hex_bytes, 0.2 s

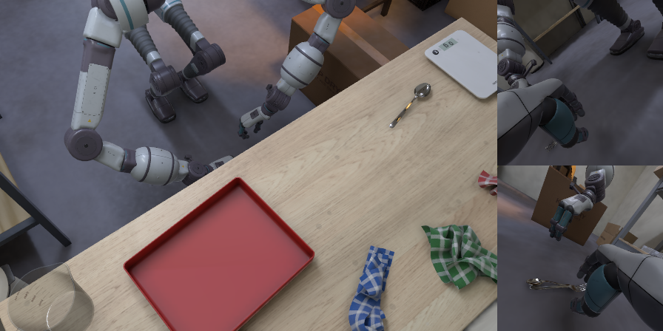R -76 1700 954, 28 94 19, 86 -33 38, 47, tips 21 24 153, 30 92 155, 6 92 155. L 8 1662 1144, 0 100 1, 94 -1 34, 26, tips 21 -34 153, 30 -81 155, 6 -81 155. Base. Camera 1790, 0 87 50, 100 0 0

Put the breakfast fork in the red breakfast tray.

79A89E8598F58366B699A80080080080080080080080080082887C8088018036BDC8C800800800800800800800800800800800800
